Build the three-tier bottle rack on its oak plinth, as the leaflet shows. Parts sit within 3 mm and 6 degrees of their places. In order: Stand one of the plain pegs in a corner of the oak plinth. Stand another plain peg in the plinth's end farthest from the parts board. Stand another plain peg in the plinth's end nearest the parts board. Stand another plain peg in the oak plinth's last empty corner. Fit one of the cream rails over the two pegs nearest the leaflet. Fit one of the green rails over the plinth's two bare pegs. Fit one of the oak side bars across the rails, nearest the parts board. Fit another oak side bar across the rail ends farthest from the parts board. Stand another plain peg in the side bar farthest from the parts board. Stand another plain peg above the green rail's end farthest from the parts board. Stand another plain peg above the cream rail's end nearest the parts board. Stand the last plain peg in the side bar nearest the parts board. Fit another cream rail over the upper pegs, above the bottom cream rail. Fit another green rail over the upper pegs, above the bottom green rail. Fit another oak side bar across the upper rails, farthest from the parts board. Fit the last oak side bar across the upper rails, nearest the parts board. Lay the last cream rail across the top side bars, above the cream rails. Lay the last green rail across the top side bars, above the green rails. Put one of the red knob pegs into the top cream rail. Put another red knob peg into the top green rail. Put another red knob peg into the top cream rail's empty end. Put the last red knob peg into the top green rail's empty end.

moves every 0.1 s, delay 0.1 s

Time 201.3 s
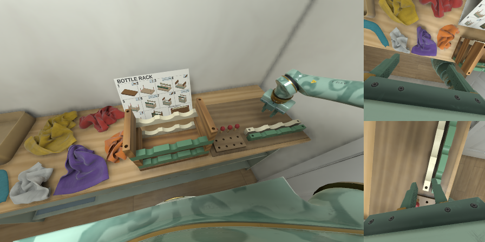C553 R608621354524596517558500419033e624542284 L363547311500600501598499521110e365515242

R543532508500518500500
R542531507500517500500
R537528507501515499500
R531525506501513499500
R520521504501509500500
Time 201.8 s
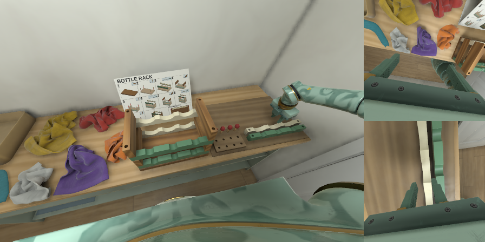C553 R631637358529595509530500405033e619549290 L363547311500600501598500521110e365515242

R510517502500505500500
R502510501
R499503501
R499499501501500500500
hold
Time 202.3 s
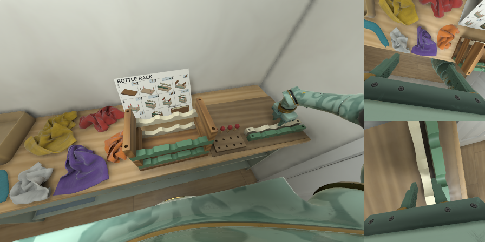C553 R637644359530595506521500402033e615554294 L363547311500600501598500521110e365515242

hold
R501505498
R501510497499500500500
R500512497
R500512499
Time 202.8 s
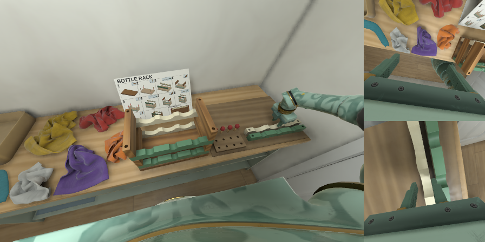C553 R637646359530595506521500402033e614555295 L363547311500600501598500521110e365515242

R500512500
R500511499
R499511499
R500511499
R500510500
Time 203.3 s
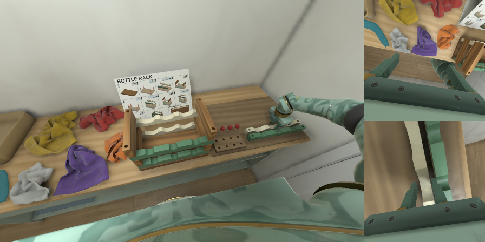C553 R637653358530595506521499402033e612559296 L363547311500600501598500521110e365515242

R499509500500500501500
R500505500
hold
R500500499
R500500499500500500467
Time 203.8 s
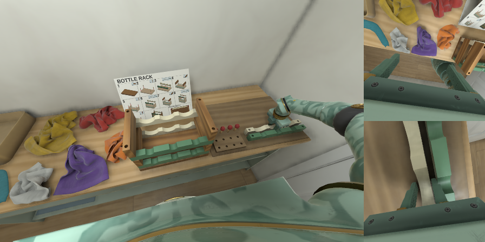C553 R637656359529596506521500402033e609562297 L363547311500600501598500521110e365515242

hold
hold
hold
R500498500
R500492500
R500483500
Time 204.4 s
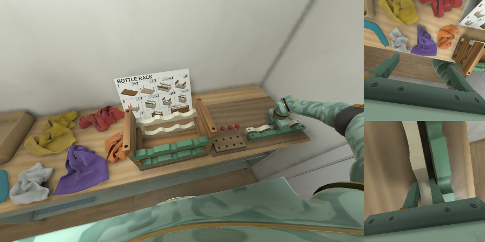C553 R637656358529596506521500402026e609562297 L363547311500600501598500521110e365515242

R501474500e512480494
R501469500e512477495
R500473500e510482494
R500481500
R500491499
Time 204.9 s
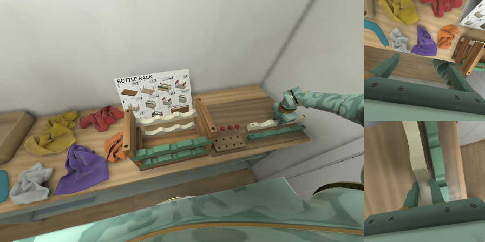C553 R637644358529596506521500402026e615553295 L363547311500600501598500521110e365515242

R500496500
R500499500
hold
R499498499
R496491499
R490483499
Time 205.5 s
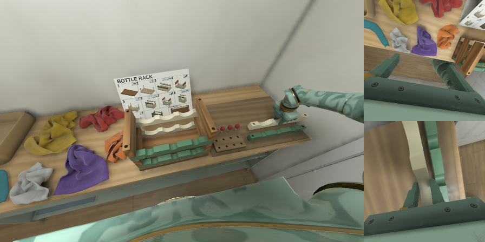C553 R637642358529596506521499402026e616552294 L363547311500600501598500521110e365515242

R478475499
R466469498500500499500
R460465498
R457465498
R456465498500500501500
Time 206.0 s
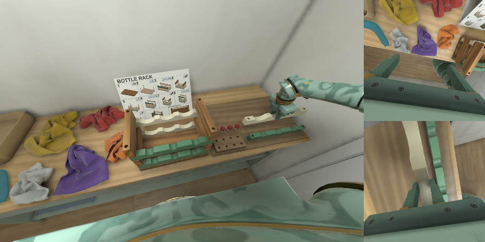C553 R622627358530595506521500402026e619545291 L363547311500600501598500521110e365515242

R457465498
R456464498
R455465498500499500500
R455465498
R456464497e490485513
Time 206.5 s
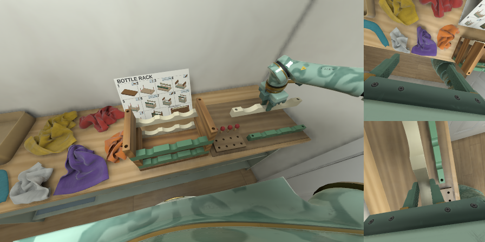C553 R599609356530595507522501402026e619540292 L363547311500600501598500521110e365515242

R456464497e487483516
R455465498
R452470497
R449474497
R447483497
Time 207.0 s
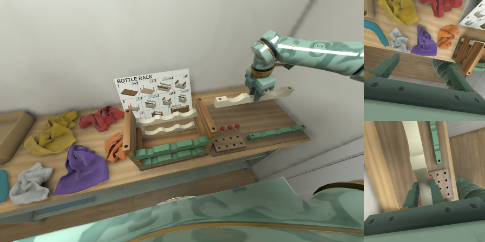C553 R575592355530595507522501402026e611532300 L363547311500600501598500521110e365515242

R445491497500499501500
R445497497
R444498497
R444499496
R444499496500499500500
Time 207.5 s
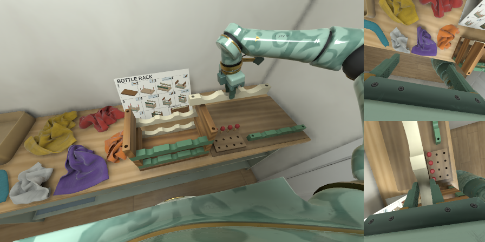C553 R549589354529595507522501402026e594529313 L363547311500600501598500521110e365515242

R444499496
R444498496
R444498497500499501500
R445498497
R445499496
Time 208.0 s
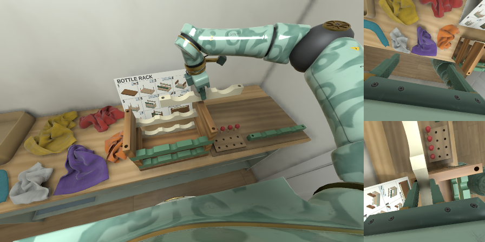C553 R516588353530595508523500403026e570530323 L363547311500600501598500521110e365515242

R445499496
R445498497
R446499497
R453502497
R462506498
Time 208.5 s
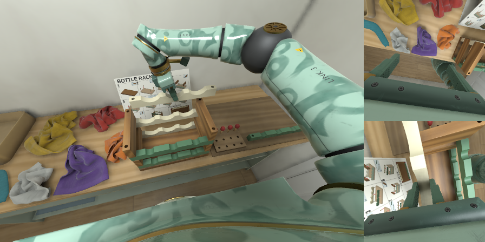C553 R487588351530595508523501403026e541530323 L363547311500600501598500521110e365515242

R477510499
R491512500
R499508501500499501500
R501502500
hold
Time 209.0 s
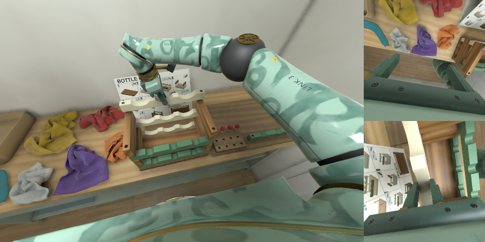C553 R479593351529595508524501403026e529534320 L363547311500600501598500521110e365515242

hold
hold
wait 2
R500502500
R500505500
R501507499
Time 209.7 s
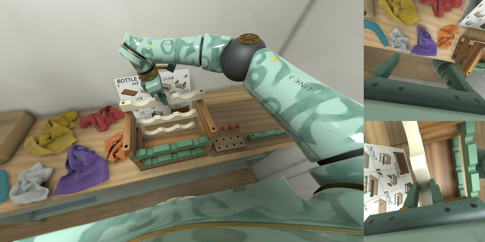C553 R479593351529595508524501403026e530534320 L363547311500600501598500521110e365515242

R501506499
R501503500499500500500
hold
hold
hold
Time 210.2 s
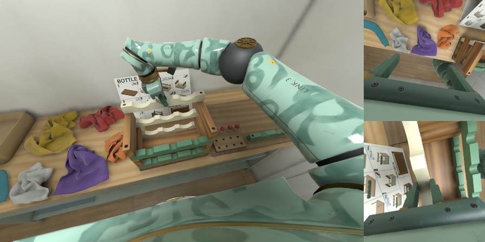C553 R479596351529595508524500403026e529536320 L363547311500600501598500521110e365515242

hold
R500501499500500500516
hold
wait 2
R501495500
R501487500
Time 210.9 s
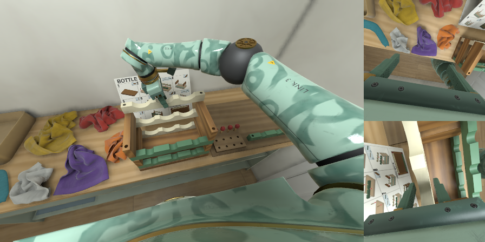C553 R479596351529595507524500403042e529536320 L363547311500600501598499521110e365515242

R502476500
R505468499
R518471499500500500496
R538482499
R552493500
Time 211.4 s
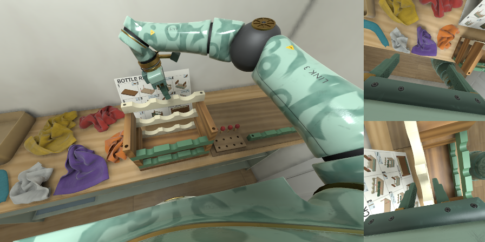C553 R484583351529595508524501403038e534528321 L363548311500600501598499521110e365515242

R557498500
R556499499500501499500
R555499499
R555500499
R557501499
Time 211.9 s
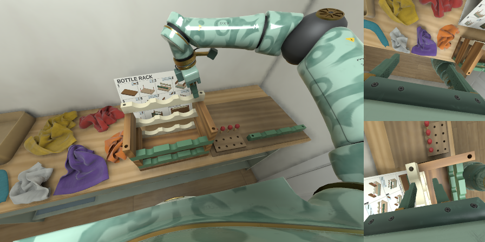C553 R513582350529595508524501403038e562525323 L363547311500600501598499521110e365515242

R557506500
R554512500
R552518499
R550523499
R549526499500501499500
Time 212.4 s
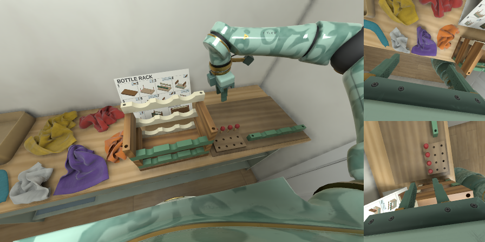C553 R541588350529595507524500403038e588528317 L363547311500600501598499521110e365515242

R549526499
R548526499
R548526500
R548526499
R548526499
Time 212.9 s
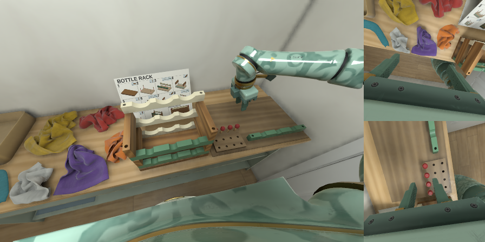C553 R567603350529595507523500403038e606535306 L363547311500600501598499521110e365515242

R548526499501500500500
R548526499
R548526499
R547526499500501500500
R548527499
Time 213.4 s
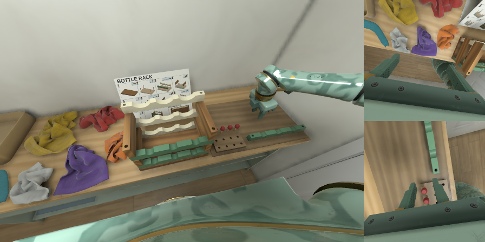C553 R592617349529595507523500403038e618541293 L363547311500600501598499521110e365515242

R548526500
R548526499
R547526499
R548527499
R547526500
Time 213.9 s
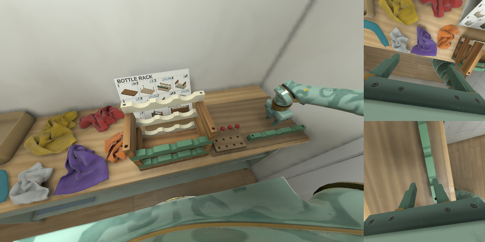C553 R615630349529595506522500402038e622545286 L363547311500600501598499521110e365515242

R543525500501501500500
R537523500
R527520500
R514516500
R505511500e496503506
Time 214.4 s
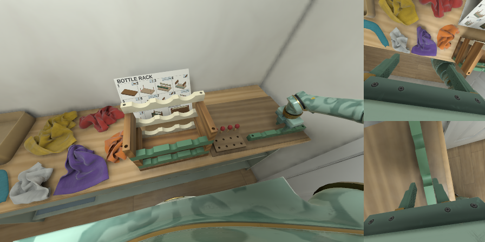C553 R638644349529595506521500402038e622550286 L363547311500600501598500521110e365515242

hold
R500500500
hold
hold
hold
R501506498
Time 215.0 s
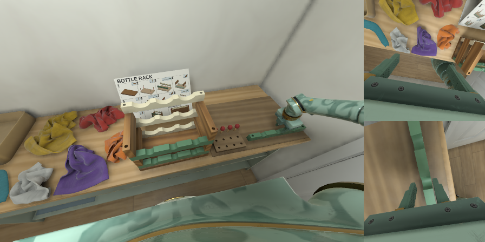C553 R638646349529595507521500402038e621551287 L363547311500600501598500521110e365515242

R501513496499500500500
R501521497
R500524499
R500521499
R499514499
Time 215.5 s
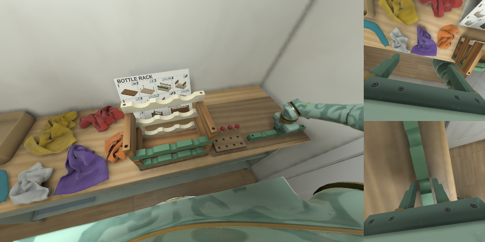C553 R639654348529595506521499402038e618555290 L363547311500600501598500521110e365515242

R499507499
R500502500
hold
hold
R500499500500500500462
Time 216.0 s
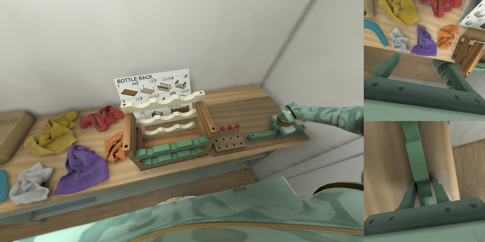C553 R639658348529595506521499402038e616558291 L363547311500600501598500521110e365515242

hold
hold
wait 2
R500494499
R500488500
R500481500
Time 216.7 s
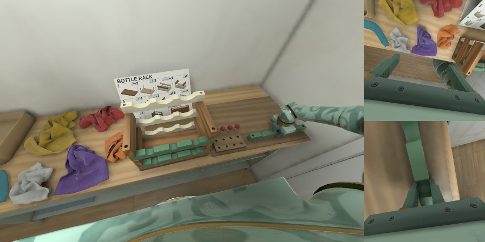C553 R639657348529595506522499402026e617557291 L363547311500600501598500521110e365515242

R500477500
R500480499
R500486500
R500493500
hold
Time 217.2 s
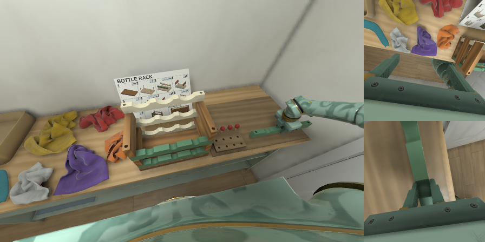C553 R639648348529595506521500402026e620552288 L363547311500600501598500521110e365515242

hold
hold
R496491499
R490482497
R480473495
R469468492
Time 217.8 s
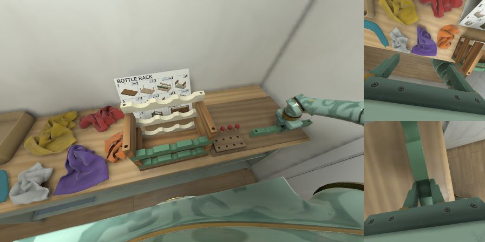C553 R637645347529595506521499402026e622550286 L363547311500600501598500521110e365515242

R463464490500500500500
R461463489
R460463489
R460463489
R460463489500500500500
